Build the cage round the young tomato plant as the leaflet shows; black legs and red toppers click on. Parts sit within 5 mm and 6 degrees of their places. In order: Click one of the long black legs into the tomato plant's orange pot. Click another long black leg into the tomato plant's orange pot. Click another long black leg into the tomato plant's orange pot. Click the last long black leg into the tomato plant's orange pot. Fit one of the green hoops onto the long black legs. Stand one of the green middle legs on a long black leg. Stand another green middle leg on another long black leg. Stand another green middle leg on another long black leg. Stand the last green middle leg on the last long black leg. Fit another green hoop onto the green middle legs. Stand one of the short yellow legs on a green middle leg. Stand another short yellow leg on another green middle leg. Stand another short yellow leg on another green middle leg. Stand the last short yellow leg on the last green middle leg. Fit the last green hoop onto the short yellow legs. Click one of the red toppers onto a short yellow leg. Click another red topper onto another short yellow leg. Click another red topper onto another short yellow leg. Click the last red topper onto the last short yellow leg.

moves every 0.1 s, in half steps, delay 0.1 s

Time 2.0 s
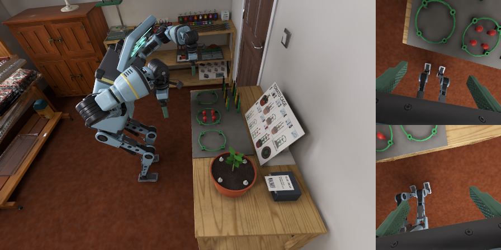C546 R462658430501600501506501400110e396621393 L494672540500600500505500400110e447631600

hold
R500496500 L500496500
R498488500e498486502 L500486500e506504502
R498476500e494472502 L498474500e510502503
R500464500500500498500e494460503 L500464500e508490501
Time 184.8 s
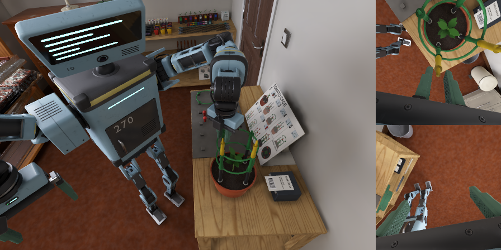C546 R414608287503600498430501428110e344565321 L520637363500600500572500431022e528590440

L512470579
L516508598500500500504
L518532604
L516540602e516526602
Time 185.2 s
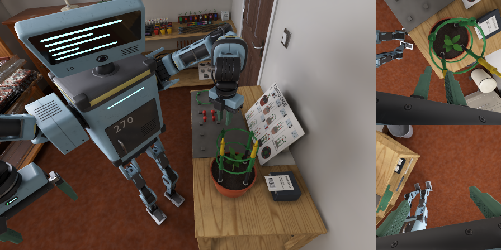C546 R414608287503600498430501428110e344565321 L524633381500600499572499431026e531588455

L514544599e510530601
L514544599e504536599
L514546601
L516544602
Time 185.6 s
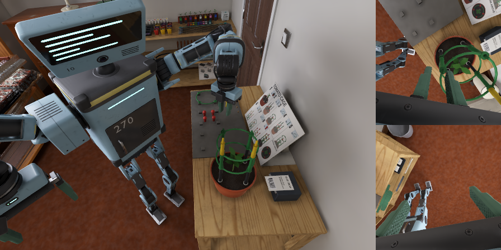C546 R414608287503600498430501428110e344565321 L527643403500600499572499431026e534595477

L516546600
L514544597
L514544599
L514544599
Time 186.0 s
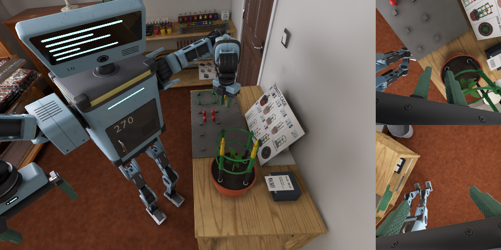C546 R414608287503600498430501428110e344565321 L531652425500600499572499431026e531607499

L514544599
L516544600502502500500
L516544600
L514546599
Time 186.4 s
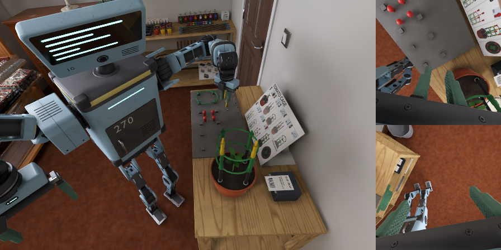C546 R414608287503600498430501428110e344565321 L535662447500600500571500430026e520621519

L514544599e427560562
L514544599e423560554
L516544600e422542548
L516546600e420514546
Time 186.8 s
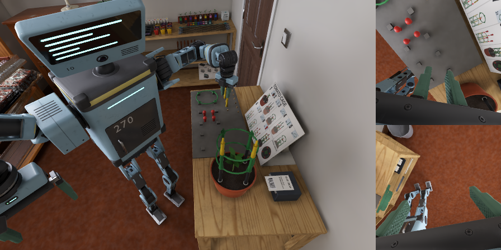C546 R414607287503600498431501428110e344565321 L539673471500600500571500430026e500636536

L514544599e425500538
L516542600e429506530
L516544600e438512523
L516544600e444514518
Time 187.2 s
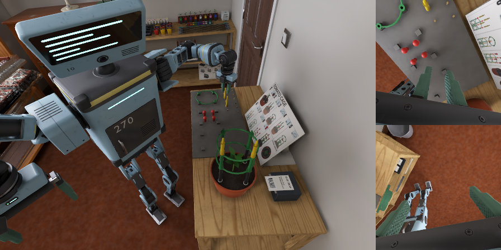C546 R414608287503600498430501428110e344565321 L542682490500600500571500430026e487636542

L516544600e453510512
L514546599e461508509
L514544599e467508507
L516544600e476506504
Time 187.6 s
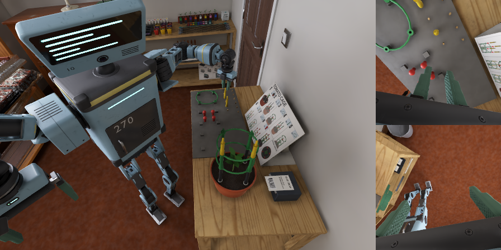C546 R414608287503600498430501428110e344565321 L546692512500600500571500430026e477639545

L514546599e488504501
L516544598e494506500
L514544593e502510498
L513546587
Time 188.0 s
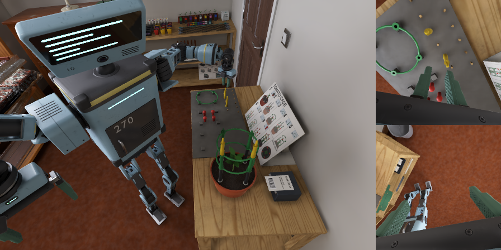C546 R414607287503600498430501428110e344565321 L550701534500600500571500430026e473640545

L512544573
L510540555
L505536533
L503530514
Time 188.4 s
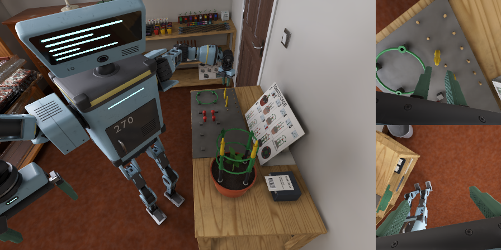C546 R414608287503600498430501428110e344565321 L552711549500600500571500430026e476642544

L502516504
hold
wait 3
L500498502
L498494502e496506500
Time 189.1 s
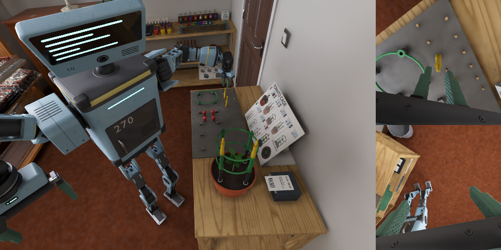C546 R414608287503600498430501428110e344565321 L553714550500600500571500430026e477642544

L496494502
L498496502
hold
hold
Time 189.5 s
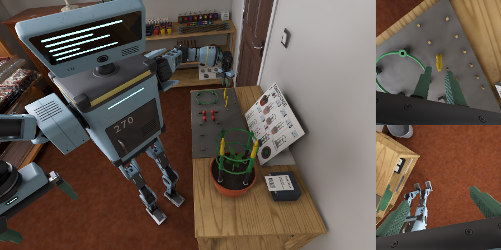C546 R414608287503600498430501428110e344565321 L552713550500600500571500430026e476643544

L500514498
L502528496
L502534494
L502536496
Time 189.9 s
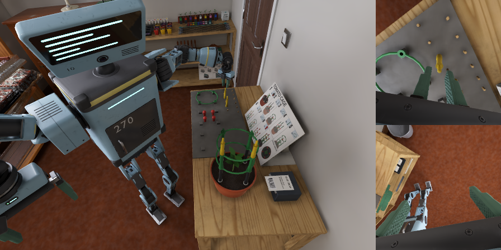C546 R414608287503600498430501428110e344565321 L552716550500600500571500430026e477644544

L500530498
L500522500
L500516500e502512496
L500510500
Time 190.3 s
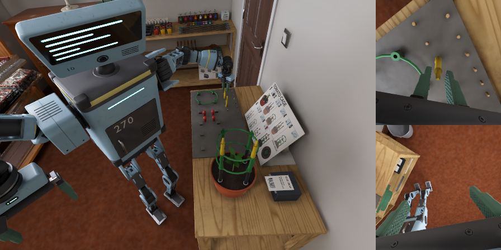C546 R414608287503600498430501428110e344565321 L553722549500600501571500430026e478645543

hold
hold
L500500500500500500474
hold
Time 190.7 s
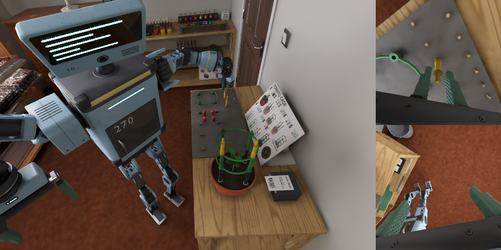C546 R414608287503600498430501428110e344565321 L553724549500600500572500430026e478646542

hold
hold
L500496500
L500478500
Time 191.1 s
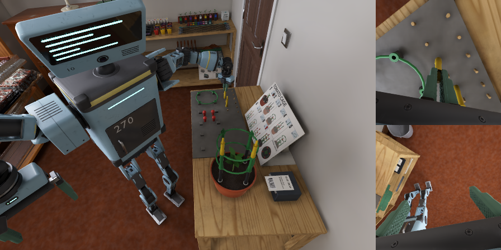C546 R414608287503600498430501428110e344565321 L553724549500600500572500430007e478646542

L500456498
L501432492e487480509
L499414484e485480509
L501410466e489476509
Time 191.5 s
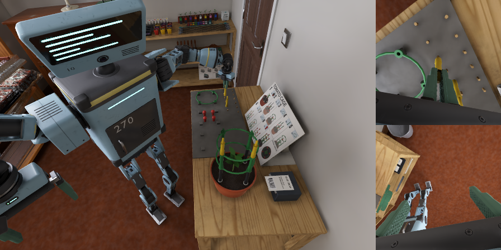C546 R414608287503600498430501428110e344565321 L553715549501600500571500430007e477643544

L500416448e496478506
L504424430e504484502
L503434420e510486501
L503442412e516488499
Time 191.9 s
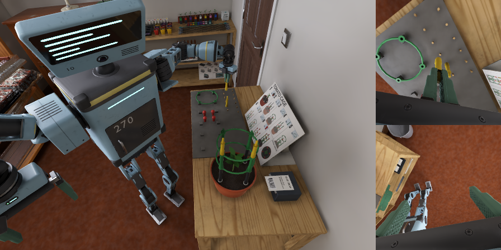C546 R414608287503600498430501428110e344565321 L553694536501600501571500430007e476638545

L503450410e524490496
L504456406e533492493
L504458402e539492489
L504458402e543492487
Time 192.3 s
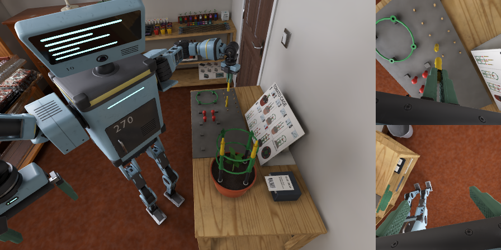C546 R414608287503600498430501428110e344565321 L553684518501600501572500430007e480636544

L504460404e549490484
L504460404e554486480
L504460402e560482475
L504460402e563480471
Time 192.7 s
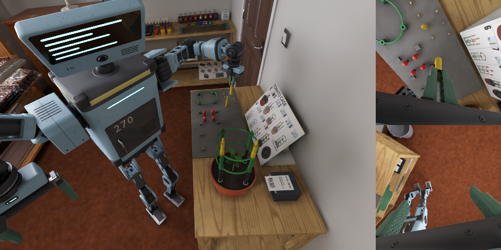C546 R414608287503600498430501428110e344565321 L553676497501600501572500430007e491634541

L504458404e565478467
L504458404e565476461
L504460404
L504460402
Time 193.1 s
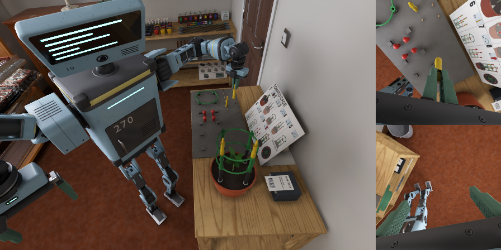C546 R414608287503600498430501428110e344565321 L553666476500600501572500430007e505629533

L504460402
L504460404
L504460404
L502460404
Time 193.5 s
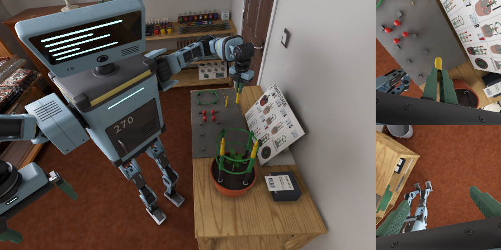C546 R414608287503600498430501428110e344565321 L554658454500600501572500430007e519622520

L504460404
L504458402
L504460402e539458417
L504460404
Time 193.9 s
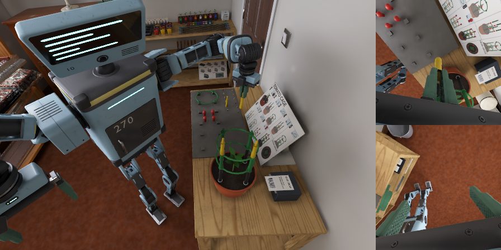C546 R414608287503600498430501428110e344565321 L554649433500600500571500430007e530614503

L504460404
L504458404
L504460404
L504464406
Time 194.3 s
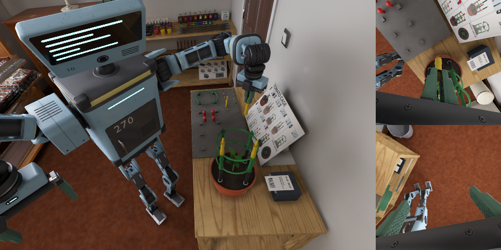C546 R414608287503600498430501428110e344565321 L554640411500600500571500430007e536606484

L503470412
L502478424
L501488436
L501502458
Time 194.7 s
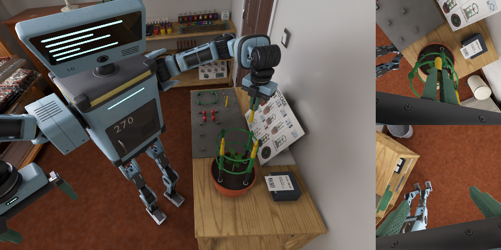C546 R414608287503600498430501428110e344565321 L554633392500600500571501430007e536600464

L502514476
hold
L500506498
hold
